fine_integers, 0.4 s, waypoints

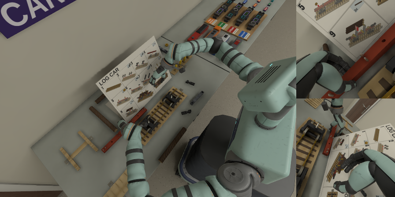R 545 -82 986, 0 0 -100, 60 80 0, 30, tips 12 18 104, 20 60 105, 6 61 105. L 605 199 863, 4 -1 -100, -97 24 -4, 19, tips 13 -23 104, 20 -55 105, 6 -55 105. Base. Camera 321 376 1711, 27 -42 -87, -88 -48 -4
54510,-8229,98613,9927,29778,-51,2995,1243,1800,10433,2001,6034,10484,569,6075,10501,60459,19897,86263,-19204,24569,-451,1873,1270,-2334,10413,2019,-5476,10492,568,-5459,10499,0,0,0

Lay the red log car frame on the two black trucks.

53202,-10963,98080,10930,29436,-80,3543,1243,1500,10433,2001,6334,10484,569,6375,10501,60269,19594,89017,-19197,24551,-456,373,1445,-4470,9661,1902,-4571,10214,512,-4417,10109,-10,17,1
